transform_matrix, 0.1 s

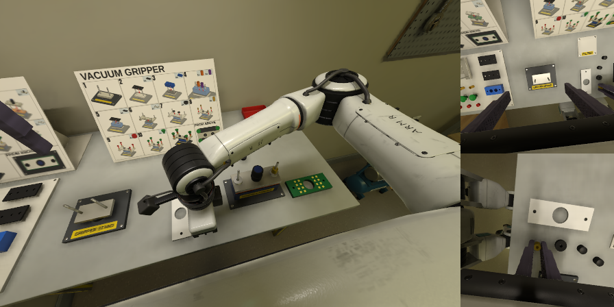R 283 11 834, 0 0 -100, 100 0 0, 15. L 401 331 1083, 0 0 -100, 0 -100 0, 128. Base. Head -14 51. Camera 144 -19 1286, 61 -15 -78, -24 -97 0
right matrix: 0.005 1.000 -0.001 0.283 1.000 -0.005 -0.004 0.011 -0.004 -0.001 -1.000 0.834; gripper: 0.015
left matrix: 1.000 0.000 0.000 0.401 0.000 -1.000 0.000 0.331 0.000 0.000 -1.000 1.083; gripper: 0.128
base: 0.000 0.000 0.000
head: -0.247 0.890

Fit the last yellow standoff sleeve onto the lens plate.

right matrix: 0.005 1.000 -0.001 0.283 1.000 -0.005 -0.004 0.011 -0.004 -0.001 -1.000 0.839; gripper: 0.000
head: -0.247 0.887
